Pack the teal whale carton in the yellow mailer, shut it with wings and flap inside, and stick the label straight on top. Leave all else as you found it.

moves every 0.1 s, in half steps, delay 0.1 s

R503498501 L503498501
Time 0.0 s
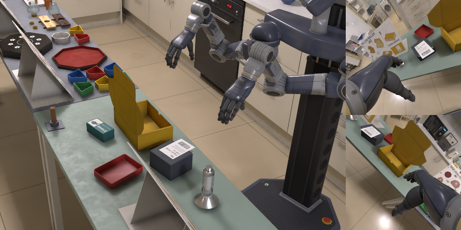C532 R515726727500600500428500431096t515488623i521606624m504606625r487607622l472604602e563735781 L558724619500600500572500569096t515512623i521394624m504394625r487393622l472396602e609725681

R503494501 L503494501
R503482501e500484500 L504482500e500484500
R503464498e500468500 L503466498e500468500
R504452500e497456499 L503454498e499456498
R504448500e496454500 L504450500e497454499
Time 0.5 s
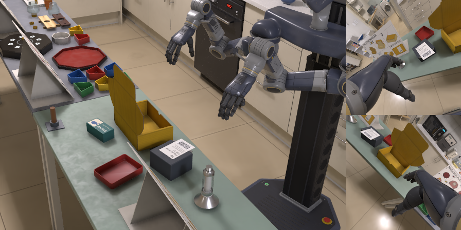C532 R515719727500600500428500431096t515488623i521606624m504606625r487607622l472604602e562728781 L558717619500600500572500569096t515512623i521394624m504394625r487393622l472396602e608719681

R503454501e497458499 L503454501e499458498
R502460499e500462500 L503460501e500460500
R502462499e502464499 L502462499e500462500
R503460501e502462499 L502460499e500460500
R504460500e503462501 L504462500e501462502
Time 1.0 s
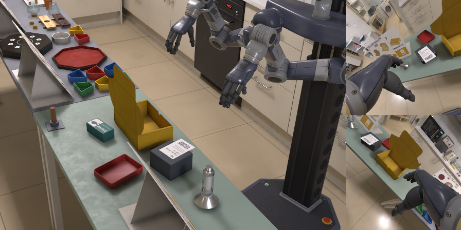C532 R515707727500600500428500431096t515488623i521606624m504606625r487607622l472604602e562716781 L558705619500600500572500569096t515512623i521394624m504394625r487393622l472396602e608707681

R504472500e506472499 L504472500e504470502
R503486501 L503488501
hold
hold
hold
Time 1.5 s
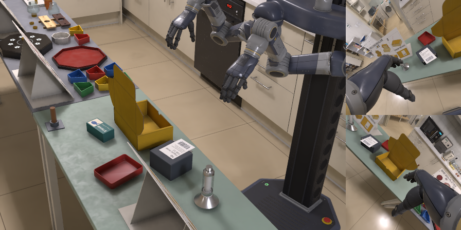C532 R515703727500600500428500431096t515488623i521606624m504606625r487607622l472604602e563713781 L558702619500600500572500569096t515512623i521394624m504394625r487393622l472396602e609703681

hold
R504498500
L503496498
L502494492499498503500
L503490485498496505500e495504487
L505484476499494510500e492510477
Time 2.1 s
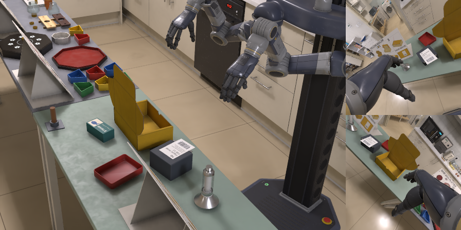C532 R515703727500600500428500431096t515488623i521606624m504606625r487607622l472604602e563713781 L558700617498600499571502570096t515512623i521394624m504394625r487393622l472396602e608703679

L506480469499494510500e488508470
L506476462498492513500e486508464
L508472457497490515500e486508460
L509468451495490516500e486514451
L512464447494490517500e486518439
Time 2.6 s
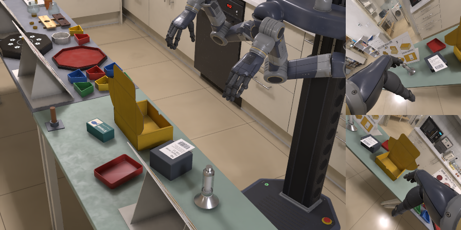C532 R515704727500600500428500431096t515488623i521606624m504606625r487607622l472604602e563713781 L558693606486599496564512576096t515512623i521394624m504394625r487393622l472396602e604706669

L517460444493490520500e488518435
L520458442491490521500e493518431
L522458442490490519500e496520424
L524458445488492519500e500520419
L528460447488492519500e506522414
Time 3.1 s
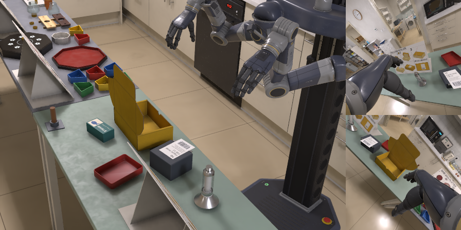C532 R515704727500600500428500431096t515488623i521606624m504606625r487607622l472604602e563713781 L562682590469594485553531579096t515512623i521394624m504394625r487393622l472396602e602711648

L530462448487494517500e514522407
L532468452485496513500e523522407
L534474458485498511500e530522407
L533482465486500508500e539522407
L533492470486502503500e549524408
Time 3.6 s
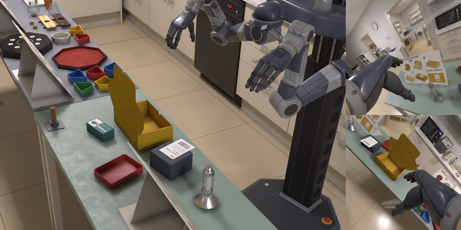C532 R515703727500600500428500431096t515488623i521606624m504606625r487607622l472604602e563713781 L570674577459586471546547575096t515512623i521394624m504394625r487393622l472396602e609717622

L534502474488502500500e556522413
L536514478491504496500e564522418
L535526480492506493500e572522424
L534536483495506491500e580520429
L533544486499504489500e585518435
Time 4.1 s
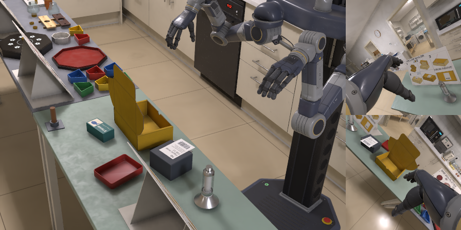C532 R515703727500600500428500431096t515488623i521606624m504606625r487607622l472604602e563713781 L579679570462585464551552568096t515512623i521394624m504394625r487393622l472396602e628724599

L532550484502504487500e588516445
L531554485503504489500e590516456
L531556485504504491500e591512462
L531556485506504490500e591508466
L532556487506504490500e590504476
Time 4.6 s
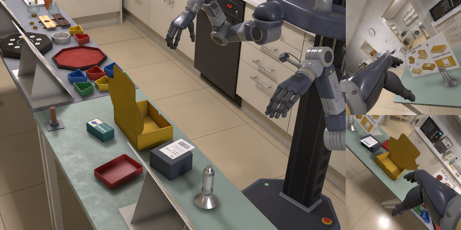C532 R515703727500600500428500431096t515488623i521606624m504606625r487607622l472604602e563713781 L587695566471590467559544568096t515512623i521394624m504394625r487393622l472396602e654727587

L531556489507504492500e590504484
L532556491509504492500e586502490
L534558495512504493500e583502496
L534558499513504495500e579502501
L533558502515504494500e573502507
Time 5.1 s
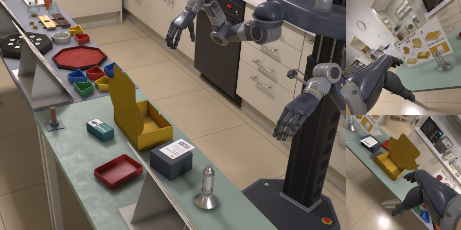C532 R515703727500600500428500431096t515488623i521606624m504606625r487607622l472604602e563713781 L596712565477594477564533569096t515512623i521394624m504394625r487393622l472396602e678728585

L533556506516504496500e569500512
L533552509517502497500e563500515
L532548512517500497500e555500515
L530542513517500497500e548500516
L528538514517500497500e544500516
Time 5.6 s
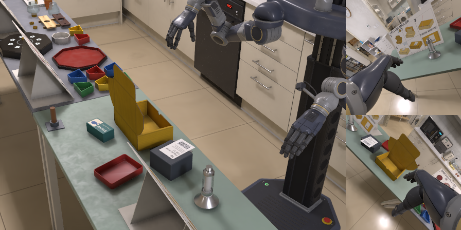C532 R515703727500600500428500431096t515488623i521606624m504606625r487607622l472604602e563713781 L604726568480598493567519572096t515512623i521394624m504394625r487393622l472396602e695729589

L524534514515498498500e538500515
L521528513512498500500e531500514
L518522511510500501500e526500513
L514518508510500501500e519500510
L511512507507498501500e513498506
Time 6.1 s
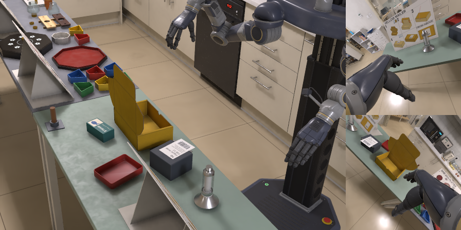C532 R515703727500600500428500431096t515488623i521606624m504606625r487607622l472604602e563713781 L609734571480598504566511574096t515512623i521394624m504394625r487393622l472396602e703729593

L507506505504498500500
L504502502
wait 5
L503498501
hold
hold
L503498501
B502497498
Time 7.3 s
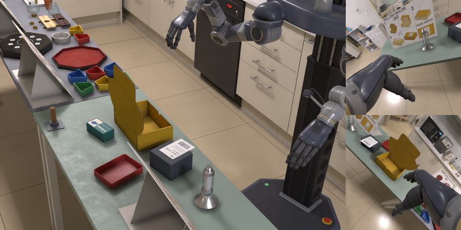C532 R515703727500600500428500431096t515488623i521606624m504606625r487607622l472604602e563713781 L610735572480598506565509575096t515512623i521394624m504394625r487393622l472396602e704729594

B507489493
B514480486
B521471479
B526463474
B529456470
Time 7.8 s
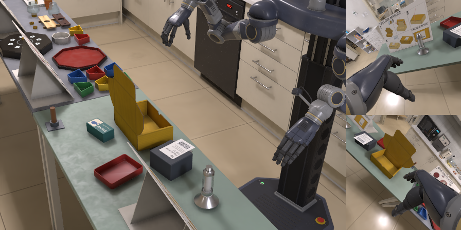C532 R505703736500600500424500435096t515488623i521606624m504606625r487607622l472604602e553713790 L592735577480598507569509572096t515512623i521394624m504394625r487393622l472396602e682729594

B532451466
B534448464
B535447464
B535448464
B533450465
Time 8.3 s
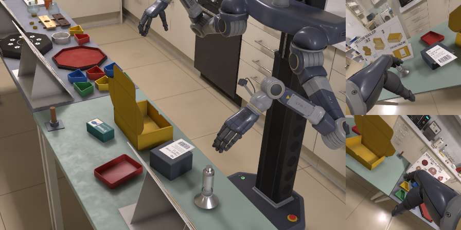C532 R478703764500600500416500446096t515488623i521606624m504606625r487607622l472604602e533713811 L543735595481598509578509562096t515512623i521394624m504394625r487393622l472396602e635729599

B531454468
B527460472
B522468477
B516476483
B511485489
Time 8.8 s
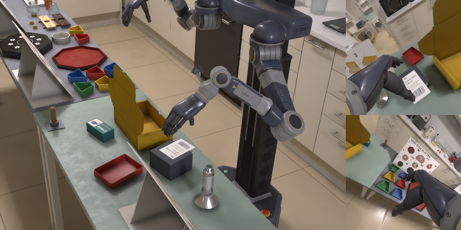C532 R460704790501600500411500455096t515488623i521606624m504606625r487607622l472604602e521713829 L506735614483598511584509553096t515512623i521394624m504394625r487393622l472396602e601729608

L507500496
hold
hold
hold
hold
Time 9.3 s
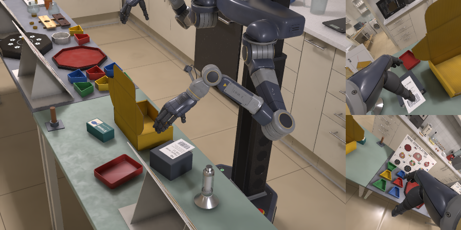C532 R459703792500600500410500456096t515488623i521606624m504606625r487607622l472604602e521713830 L503735616482598512585509552096t515512623i521394624m504394625r487393622l472396602e599729608

hold
hold
hold
hold
R491512473496496498500t500508501i500492501m500492500r500492500l500494503
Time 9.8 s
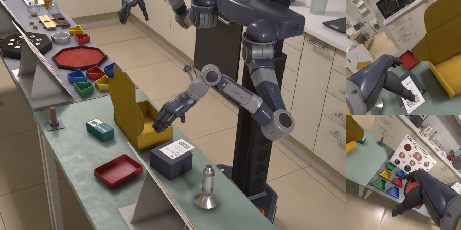C532 R458703792500600500410500456096t515488623i521606624m504606625r487607622l472604602e520713830 L502735616483598511585509552096t515512623i521394624m504394625r487393622l472396602e599729608

R477526444493492492500t500505501i500497501m500499500r500494500l500496502
R469534426491490489500t500521504i500489503m500493501r500492500l500494503
R466538416490490487500t500505500i500495500m500495500l500499501
R466540411489490488500i500497499m500496499r500496500e449512471
R466540411489488488500t500495498i500502498m500497499l500499501e453512469
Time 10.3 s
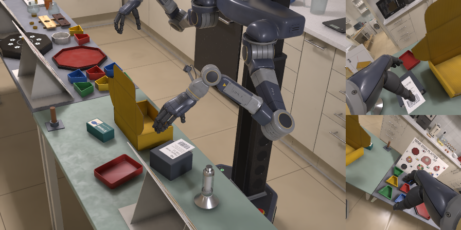C532 R451712774510599493414505449079t515502626i521594627m504598626r488597622l472599605e508716823 L502735616483598511585509552096t515512623i521394624m504394625r487393622l472396602e599729608

R467542413489488488500t500504500i500499500m500497500e451514463
R464544412489490488500t500499500i500499500m500498500l500498501e451516459
R464544412489490488500e452514456
R464544412490488487500e454514455
R467546413490488487500e453512451
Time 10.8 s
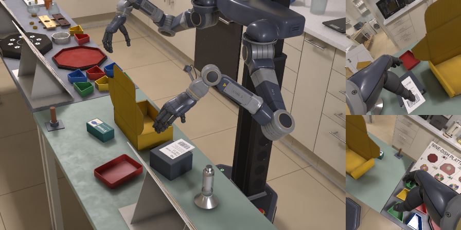C532 R441724749524596485422510439081t515499625i521595625m504595625r488596622l472596607e494720812 L502735616483598511585509552096t515512623i521394624m504394625r487393622l472396602e599729608

R467548413490490487500e457512449
R464548412489490488500e458508446
R464548412490490487500
R465546414491490489500
R465542414491490489500
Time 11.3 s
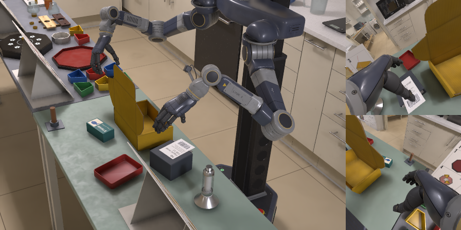C532 R431738724540590480431515430081t515499625i521595625m504595625r488596622l472596606e482721796 L502735616483598511585509552096t515512623i521394624m504394625r487393622l472396602e599729608

R468536415492492491500
R469532417494494494500
R470528418495496496500
R471524417
R479520418e476478433
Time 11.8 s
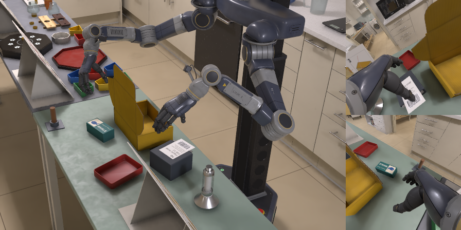C532 R422748700549585479437517424081t515499625i521595625m504595625r488596622l472596606e472718775 L502735616483598511585509552096t515512623i521394624m504394625r487393622l472396602e599729608

R490518421
R501516426
R512512429
R518510430
R521512433
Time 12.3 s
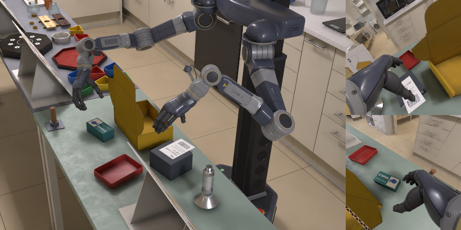C532 R422753678548585479437517424081t515499625i521595625m504595625r488596622l472596606e470716760 L502735616483598511585509552096t515512623i521394624m504394625r487393622l472396602e599729608

R518510443
R514508455
R508502477500500500500
hold
R502498503
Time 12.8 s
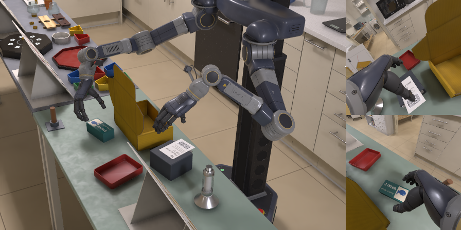C532 R425756666548585479437517424081t515499625i521595625m504595625r488596622l472596606e470715753 L502735616483598511585509552096t515512623i521394624m504394625r487393622l472396602e599729608

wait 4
R502498503
hold
R502498503
hold
hold
R506512499t500504500i500495500m500495500r500495500l501496502
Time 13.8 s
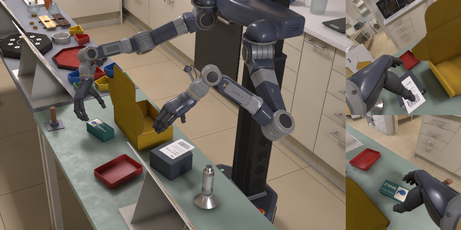C532 R425755666548585479437517424081t515499625i521595625m504595625r488596622l472596606e470716754 L502735616483598511585509552096t515512623i521394624m504394625r487393622l472396602e599729608

R512526493500502500500e503508498
R515534489t500504500i500495500m500495500r500495500
R515536489498502501500t500504500i500495500m500495500r500495500l500496501
R515536489t500504500i500495500m500495500r500495500l500492501
R515532489500502500500t500504500i500495500m500495500r500495500l500493501
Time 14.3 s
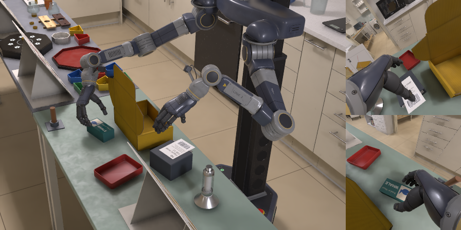C532 R428764664548585478436516425068t515504625i521587625m504588625r488588622l473590609e473720753 L502735616483598511585509552096t515512623i521394624m504394625r487393622l472396602e599729608

R511526491t500504500i500495500m500495500r500495500l500494500
R509518495t500504500i500495500m500495500r500495500l500495500
R506508499t500504500i500495500m500495500r500495500l500495500
Rt500504500i500495500m500495500r500495500l500495500
Rt500499500i500499500m500495500r500495500l500495500
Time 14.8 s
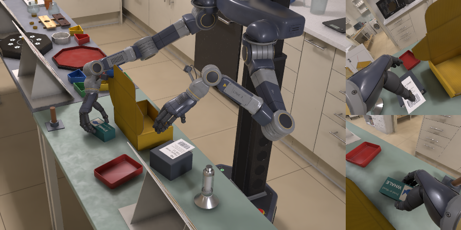C532 R430769661548585478435517426056t515510625i521580625m504580625r488580622l473579609e474722752 L502735616483598511585509552096t515512623i521394624m504394625r487393622l472396602e599729608

Rt500506500i500498500m499500500r500496500l500499500
Rt500514499i500495500m500499500r500499500
Rt501520498i500492499m500498499r500498500
Rt500518498
R499498503t500519497i500489498m500494499l500497500
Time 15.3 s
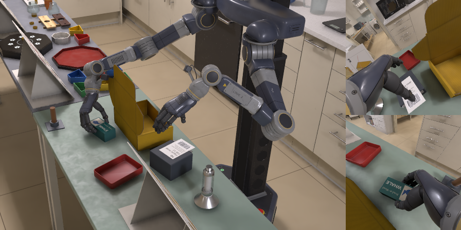C532 R430769662548585478435517426052t516512625i521579626m504580625r488578622l473577609e474722752 L502735616482598511585509552096t515512623i521394624m504394625r487393622l472396602e599729608

R497490506r500497499
R492480514
R482468529500496500500l500499500
R473462545500492500500
R464466562500490500500
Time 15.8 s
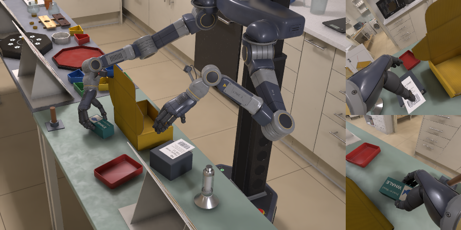C532 R427764666548585479437517424052t516512624i521578625m504579625r487578621l473575609e472719754 L502735616483598512585509552096t515512623i521394624m504394625r487393622l472396602e599729608

R459472574500490500500e486472520
R463474581e487478530
R471476586500498500500e493488541
R481478589500502500500e499498551
R490476588500506500500e508506562
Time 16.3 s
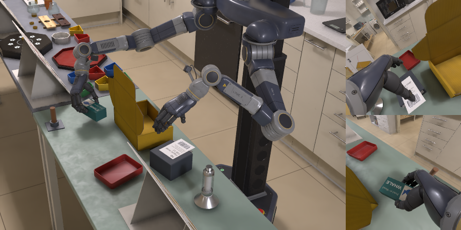C532 R417757687549585481441517421052t516512624i521578625m504579625r487578621l472575609e470715765 L502735616483598511585509552096t515512623i521394624m504394625r487393622l472396602e599729608

R507476588500512500500e517518575
R522476587500516500500t499518498e530528584
R540472578499518498500e541534585
R555472568499520498500e546534577
R555474552500516500500
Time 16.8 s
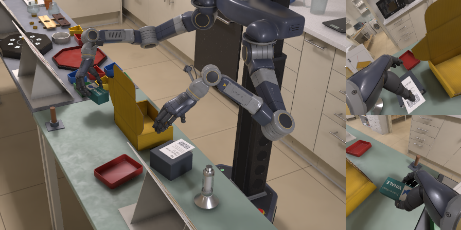C532 R422751710545585474430516430052t515512624i521578625m504579625r487578621l472575609e480724789 L502735616483598511585509552096t515512623i521394624m504394625r487393622l472396602e599729608

R546480536502512499500
R526488517501506497500
R510496506
hold
hold
